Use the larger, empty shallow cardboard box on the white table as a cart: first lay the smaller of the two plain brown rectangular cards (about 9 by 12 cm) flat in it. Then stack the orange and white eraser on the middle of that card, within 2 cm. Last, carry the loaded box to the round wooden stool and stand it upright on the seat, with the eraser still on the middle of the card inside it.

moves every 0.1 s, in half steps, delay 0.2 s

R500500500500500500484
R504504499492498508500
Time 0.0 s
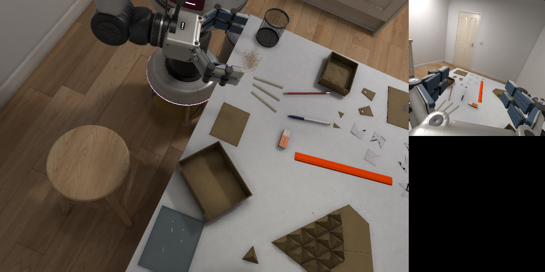C566 R537617349599507490490500401120e484535379

R508510500480494519500
R513516501467488533500
R515522502457480543500
R513524503452474549500
R511524503450470549500
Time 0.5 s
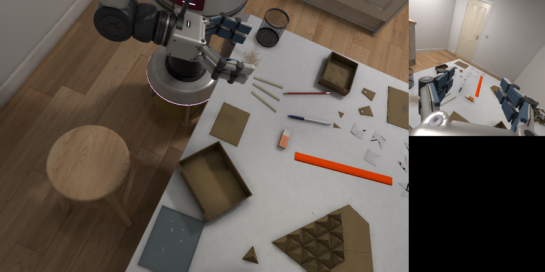C566 R539621349597525494500478403104e489528382

R505524505448466550500
R501524504450460549500
R497524505454456546500
R495524503457452543500
R491524504461450543500
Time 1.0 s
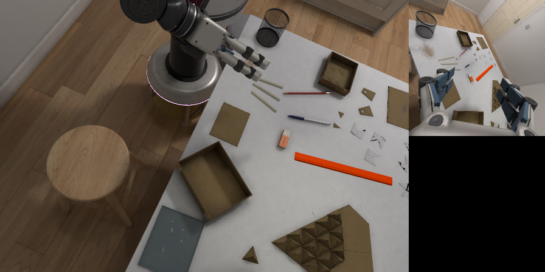C566 R541627350578562503545447428104e501515388

R488524503463446542500
R486522503467442541500
R487522505470440538500
R487522505474436535500
R487524507477434532500
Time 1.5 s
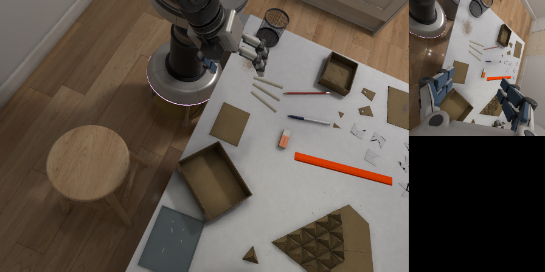C566 R537634352545589510589457486104e512509392

R489522505482430529500
R489522507486428526500
R491524506489428523500
R494524508493426520500
R493524506497424519500
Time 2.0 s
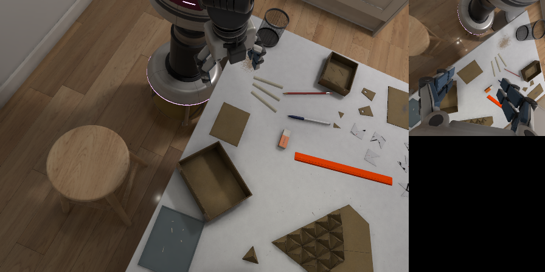C566 R534640353514598515585480549104e521509391

R493522504498424519500
R494522499498426519500
R495522495497424519500
R496524491495424520500
R499522486494424518500
